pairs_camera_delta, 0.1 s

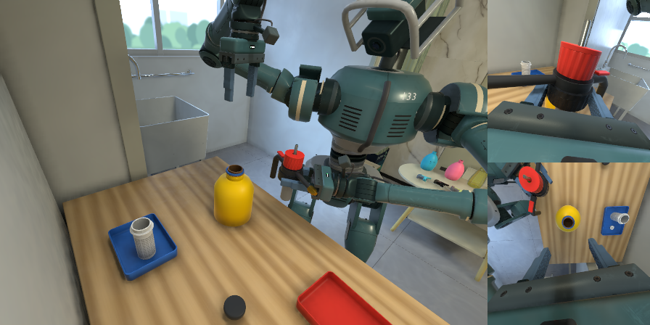R -9 -172 570, -9 87 49, -63 34 -70, 73. L 120 36 646, -97 -18 17, 24 -47 85, 66. Base. Camera 534, 7 -87 -50

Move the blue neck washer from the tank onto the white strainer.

R: position x=+0 y=+0 z=+1 | L: position x=+1 y=+2 z=+1 rotation rx=+0.0 ry=+0.1 rz=+0.0 grip=-10 | base forward=+0 left=+0 turn_left=+0.0
